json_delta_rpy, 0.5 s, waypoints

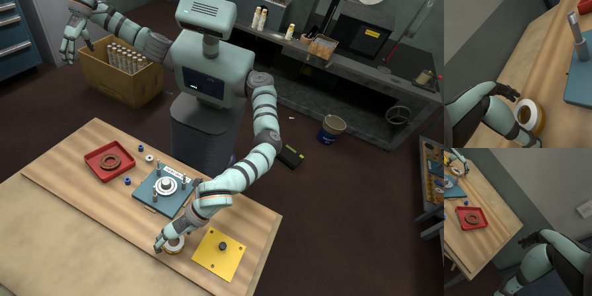R 438 -316 264, 0 0 -100, 100 0 0, 81, tips 13 -10 103, 18 89 104, 3 90 105. L 760 194 46, 0 0 -100, -81 58 0, 76, tips 12 6 104, 20 -83 105, 5 -83 105. Base. Camera 1004 312 740, -66 -13 -74, -36 92 16

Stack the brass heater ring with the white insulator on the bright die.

{"right": {"position": {"x": 0.2, "y": 0.2, "z": 0.1}}, "left": {"position": {"x": -0.6, "y": 0.1, "z": -17.8}, "grip": 0.94, "thumb": {"thumb_x": 0.1, "thumb_y": 0.0, "thumb_z": 0.0}, "index": {"index_x": -0.1, "index_y": 0.6, "index_z": 0.0}, "middle": {"middle_x": 0.0, "middle_y": -0.2, "middle_z": 0.0}}, "base": {"forward": 0.0, "left": -0.1, "turn_left": 0.0}}
